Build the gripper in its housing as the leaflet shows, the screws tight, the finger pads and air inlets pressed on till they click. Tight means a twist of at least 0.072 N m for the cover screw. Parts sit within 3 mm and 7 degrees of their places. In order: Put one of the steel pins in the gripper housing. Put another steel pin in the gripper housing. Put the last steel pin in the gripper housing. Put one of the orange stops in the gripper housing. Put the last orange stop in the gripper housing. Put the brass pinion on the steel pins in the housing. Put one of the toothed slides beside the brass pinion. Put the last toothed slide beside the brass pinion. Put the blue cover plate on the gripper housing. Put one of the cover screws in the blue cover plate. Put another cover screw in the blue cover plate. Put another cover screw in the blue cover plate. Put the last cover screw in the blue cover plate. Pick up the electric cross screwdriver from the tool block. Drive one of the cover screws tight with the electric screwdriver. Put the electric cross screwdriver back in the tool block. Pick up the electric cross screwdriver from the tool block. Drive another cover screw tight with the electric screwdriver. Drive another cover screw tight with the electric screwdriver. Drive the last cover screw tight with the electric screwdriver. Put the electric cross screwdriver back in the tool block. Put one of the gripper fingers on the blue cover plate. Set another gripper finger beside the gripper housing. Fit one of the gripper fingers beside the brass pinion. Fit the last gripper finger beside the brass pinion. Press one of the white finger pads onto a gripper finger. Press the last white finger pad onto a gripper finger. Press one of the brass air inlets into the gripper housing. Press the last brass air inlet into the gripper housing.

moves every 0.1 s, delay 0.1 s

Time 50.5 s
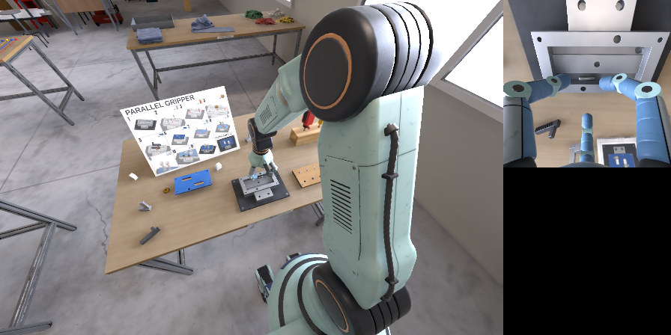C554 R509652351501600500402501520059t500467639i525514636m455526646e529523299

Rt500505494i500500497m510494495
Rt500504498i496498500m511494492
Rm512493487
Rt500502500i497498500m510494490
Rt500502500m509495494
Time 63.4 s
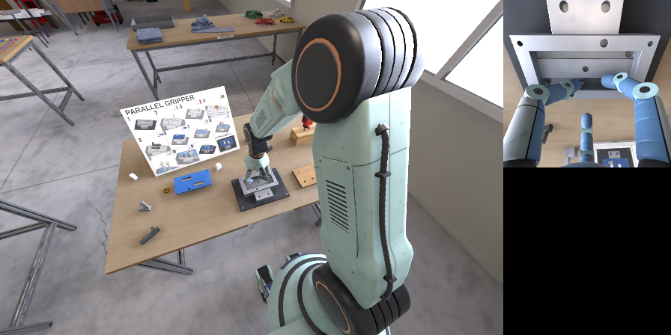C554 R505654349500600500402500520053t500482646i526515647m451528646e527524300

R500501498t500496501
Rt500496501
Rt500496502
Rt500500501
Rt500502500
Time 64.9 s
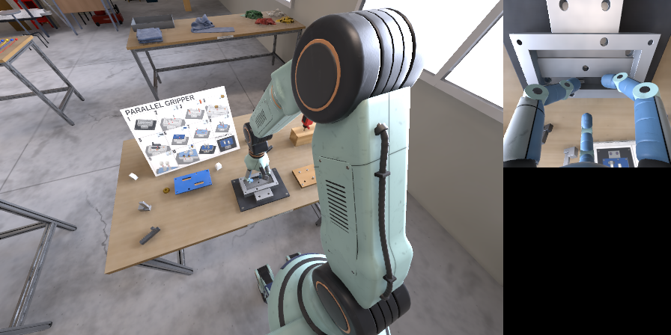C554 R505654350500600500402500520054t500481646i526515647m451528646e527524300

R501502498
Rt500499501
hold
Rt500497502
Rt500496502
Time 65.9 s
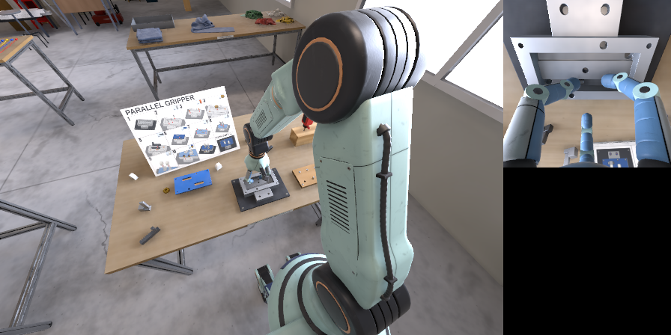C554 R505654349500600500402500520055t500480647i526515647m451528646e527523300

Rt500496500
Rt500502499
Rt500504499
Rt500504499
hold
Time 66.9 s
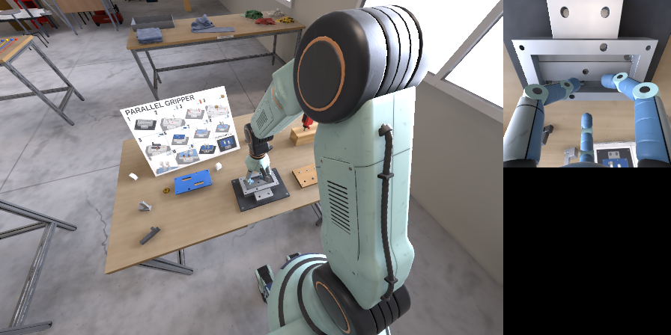C554 R505654349500600500402500520054t500481647i526515647m451528646e527523300

R507494507500498500500
R508494508
R505496505
hold
hold
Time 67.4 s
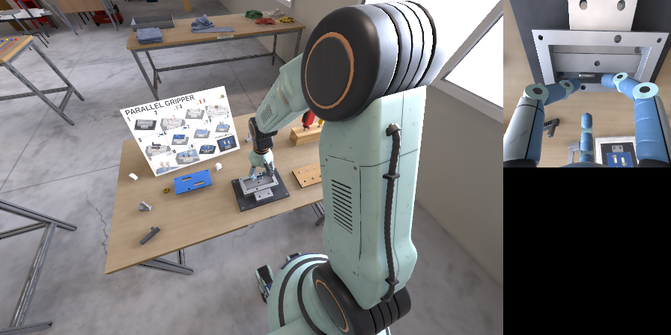C554 R509651352500600500402500518054t500481647i526515647m451528646e529522299

Rt500490499i507504494m505497500
Rt500488494i502501486m511494500
Rt500489487m511494499
Rt500494488i496497492m511494495
Rt500502492i498499497m510494489
Ri497498499m511494487
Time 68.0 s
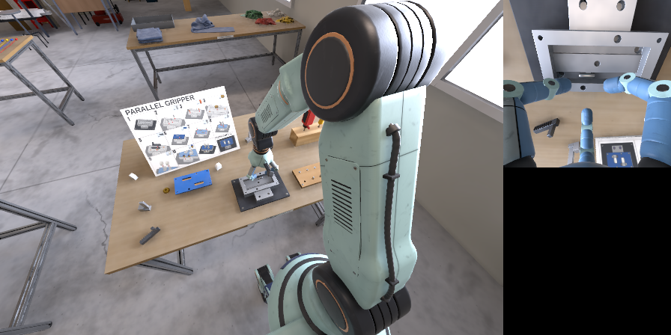C554 R509651352500600500402500518050t500469634i526515633m466519642e529522299

Ri496498499m510495491
Rt500502500m508495496
Rt500502500m503498499
Rt500499502i497498499m504498498
Rt500504498i486492491m514492491
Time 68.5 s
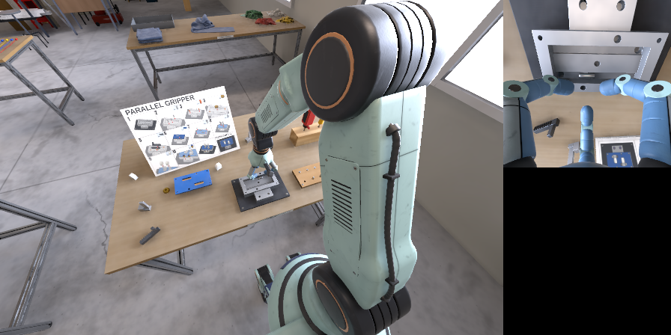C554 R509651352500600500402500518037t500473633i522513632m477513633e529522299

Rt500500499i500500501m501499500
Rt500501499i503502502
hold
Rm497502502
hold
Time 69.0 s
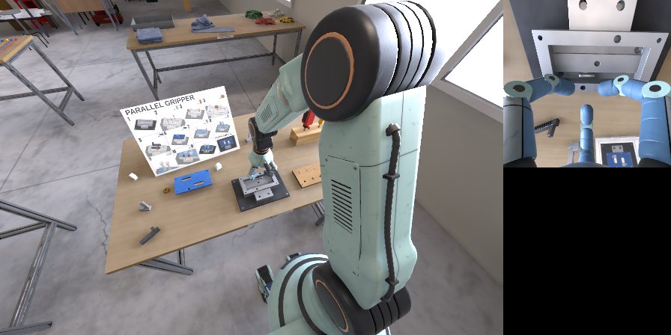C554 R509651352500600500402500518034t500474633i522513633m478512633e529522299

hold
R500504500t500502499i498498499m502499499
R500507500t500506498i493496497m507496497
R500509500t500503499i497498498m503498498
R500508500t500505498i494497497m506497497
R500505500t500498501i503502502m497502502
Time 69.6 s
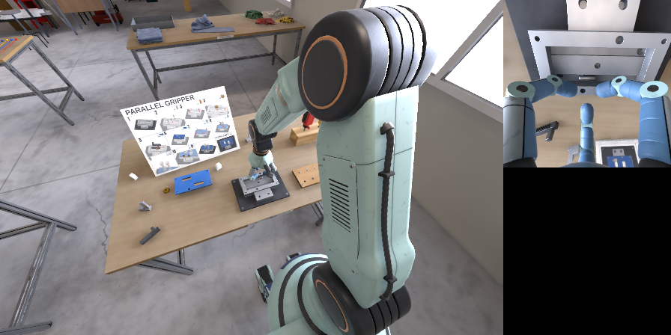C554 R509654351500600500402500518025t500478631i518510631m482510631e529524301

Ri503502502m497502502
Rt500497502
hold
hold
R496500498500499500500
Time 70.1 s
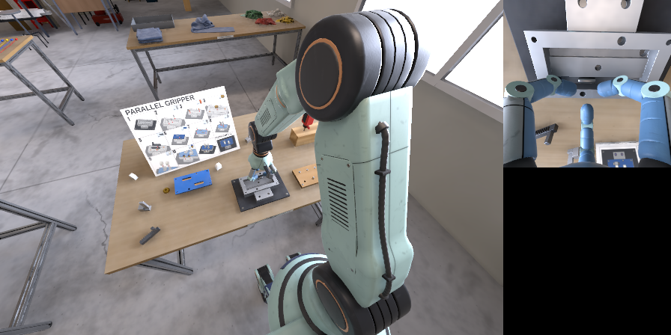C554 R509655352500600500402500518031t500476633i520512632m480512632e528524301

R492501497
R490501497
R491502497
R494504498
R498506500
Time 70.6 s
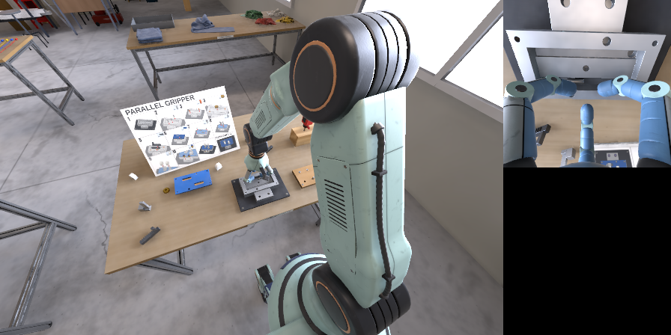C554 R504656350500600500401500517031t500476633i520512632m480512632e526525302

R500505500
R500504500
R500503500
R500503500
hold
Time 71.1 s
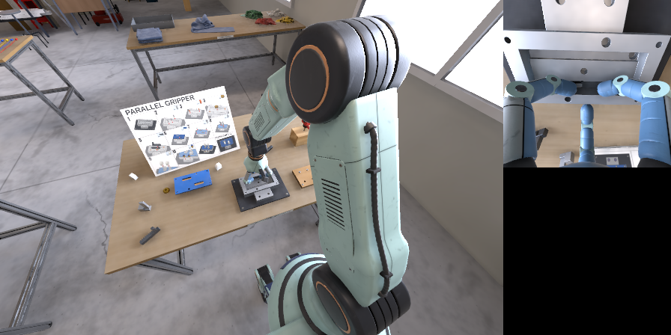C554 R504658350500600500401500517031t500477632i520512632m480512632e525526303

hold
R500501500
R500502500
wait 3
R500501499
R500501498t500499502
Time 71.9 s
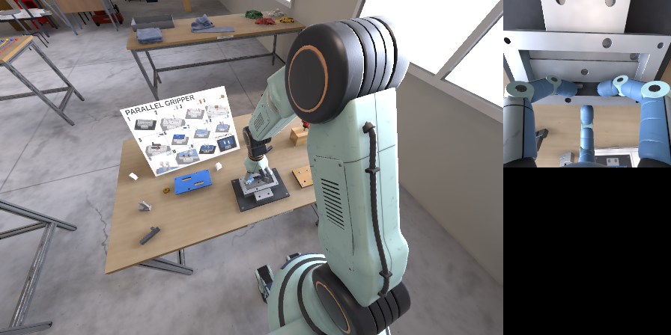C554 R504658350500600500401500517030t500477632i520512632m480512632e525526303

hold
R500501498
R501502498500500500500
hold
Rt500498502
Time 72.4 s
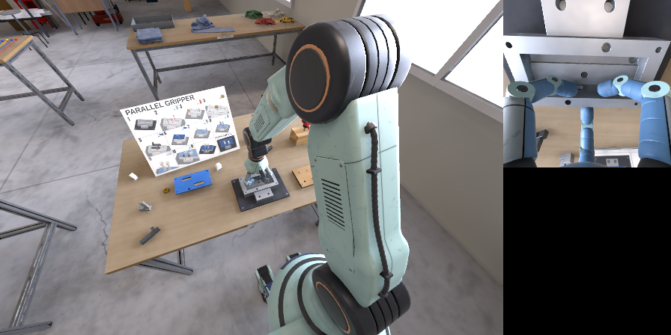C554 R505658349501600500401501517030t500478632i520512632m479512632e526526303

R500501501500500500500
hold
Rt500497502
hold
R500502500
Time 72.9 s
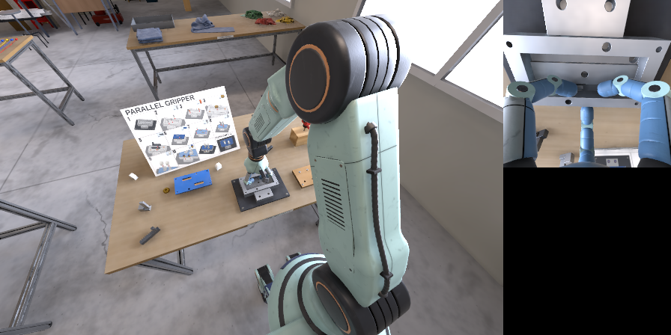C554 R505658349501600500401501517030t500477632i520512632m479512632e525526303

R500501500
R500500500
R500498500t500497502
R500497501t500498502
R500496501
